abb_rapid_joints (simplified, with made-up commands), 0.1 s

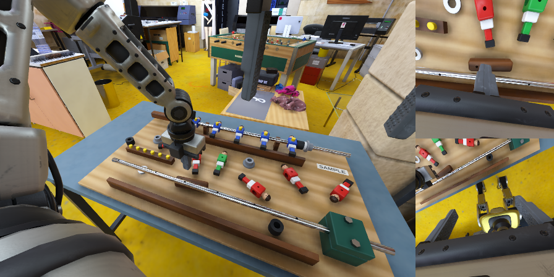R joints 139 8 -88 90 -41 97 -94, 277 37 417, 0 0 -100, 0 -100 0, 110. L joints -36 147 7 124 114 -34 53, 361 281 103, 4 1 -100, 12 -99 -1, 0. Torso joints 397. Base. Head 33 39. Camera 112 46 481, 65 42 -63, 54 -84 0
T_ROB_R: MoveAbsJ [139.0,8.3,-88.3,90.4,-41.1,97.0,-93.9], v10, fine, tool0;
T_ROB_R: g_MoveTo 110.0;
T_ROB_L: MoveAbsJ [-35.8,147.2,6.7,124.2,113.8,-33.5,52.5], v10, fine, tool0;
T_ROB_L: g_MoveTo 0.0;
Set_torso [397.0];
Set_base [0.0,0.0,0.0];
Set_head [32.5,39.0];

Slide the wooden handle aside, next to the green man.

T_ROB_R: MoveAbsJ [139.1,8.3,-88.3,90.3,-41.0,97.1,-93.9], v10, fine, tool0;
T_ROB_L: MoveAbsJ [-41.5,146.1,11.4,124.2,109.0,-35.0,63.8], v300, fine, tool0;
T_ROB_L: g_MoveTo 0.7;
Set_base [0.1,0.0,0.0];
Set_head [32.6,38.9];
